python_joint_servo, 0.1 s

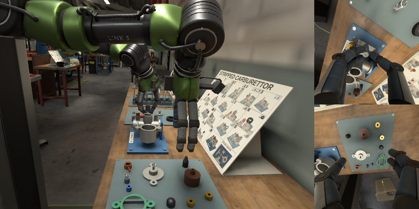R joints 14 4 89 40 -101 81, 480 -248 147, 0 0 -100, 0 -100 0, 99, tips 0 -59 145, 12 57 147, -12 57 147. L joints -33 -8 93 -37 -66 -111, 411 74 89, -1 -1 -100, 90 44 -1, 10, tips 0 16 145, 12 -11 147, -12 -12 147. Torso joints 826. Base. Camera 388 -641 331, 8 96 -28, 100 -7 6
right.servo_j([0.239, 0.076, 1.548, 0.690, -1.762, 1.416])
right.gripper.move(0.099)
right.move_thumb(0.000, -0.059, 0.145)
right.move_index(0.012, 0.057, 0.147)
right.move_middle(-0.012, 0.057, 0.147)
left.servo_j([-0.582, -0.146, 1.618, -0.637, -1.156, -1.934])
left.gripper.move(0.010)
left.move_thumb(0.000, 0.016, 0.145)
left.move_index(0.012, -0.011, 0.147)
left.move_middle(-0.012, -0.012, 0.147)
torso.move(0.826)
base.move(0.000, 0.000, 0.000)

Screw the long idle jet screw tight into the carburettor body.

right.servo_j([0.239, 0.076, 1.547, 0.690, -1.762, 1.416])
right.move_index(0.012, 0.058, 0.146)
right.move_middle(-0.012, 0.058, 0.146)
left.servo_j([-0.612, -0.054, 1.525, -0.698, -1.507, -1.490])
left.gripper.move(0.002)
left.move_thumb(0.000, 0.011, 0.146)
left.move_index(0.012, -0.005, 0.147)
left.move_middle(-0.012, -0.010, 0.147)
